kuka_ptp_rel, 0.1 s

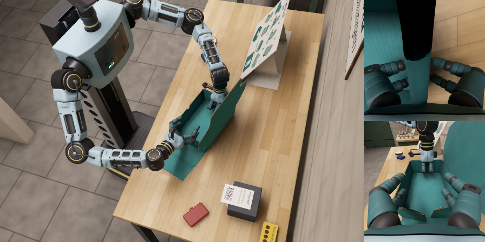R joints 25 41 -33 88 122 -61 7, 494 -91 924, 12 97 -21, 99 -12 0, 74, tips 19 -45 131, 19 45 131, -19 45 131, -19 -45 131. L joints 69 27 -86 71 75 -78 -51, 536 134 800, 0 -2 -100, 12 99 -2, 21, tips 19 19 109, 19 -19 109, -19 -19 109, -19 19 109. Torso joints 689. Base. Camera 931 -696 2119, -33 43 -84, 87 47 -10

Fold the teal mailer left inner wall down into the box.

R: PTP_REL {A1 0.78, A2 0.59, A3 0.24, A4 -0.17, A5 -0.50, A6 -1.83, A7 -2.07}
R: GRIP(65.0)
R: SET_thumb({thumb_x 0.0, thumb_y -3.5, thumb_z -3.2})
R: SET_index({index_x 0.0, index_y 6.8, index_z -4.0})
R: SET_middle({middle_x 0.0, middle_y 7.8, middle_z -4.0})
R: SET_ring({ring_x 0.0, ring_y -6.0, ring_z -4.0})
L: PTP_REL {A1 1.00, A2 1.18, A3 1.33, A4 1.81, A5 1.48, A6 -1.65, A7 0.01}
L: GRIP(35.0)
L: SET_thumb({thumb_x 0.0, thumb_y 2.9, thumb_z 3.0})
L: SET_index({index_x 0.0, index_y -2.6, index_z 3.1})
L: SET_middle({middle_x 0.0, middle_y -2.6, middle_z 3.1})
L: SET_ring({ring_x 0.0, ring_y 2.7, ring_z 3.0})
